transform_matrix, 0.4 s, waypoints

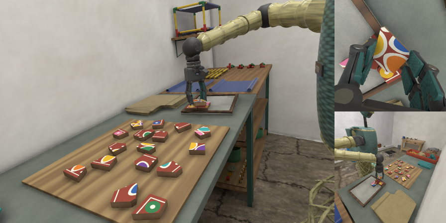R 595 -329 81, 0 0 -100, 78 63 0, 53. Base. Camera 328 579 344, 41 -86 -31, -91 -38 -13
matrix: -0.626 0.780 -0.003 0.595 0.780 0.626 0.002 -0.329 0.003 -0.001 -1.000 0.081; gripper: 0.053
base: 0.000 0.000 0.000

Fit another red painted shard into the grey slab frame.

matrix: -0.492 0.870 0.004 0.596 0.870 0.492 -0.003 -0.426 -0.005 0.002 -1.000 0.075; gripper: 0.042
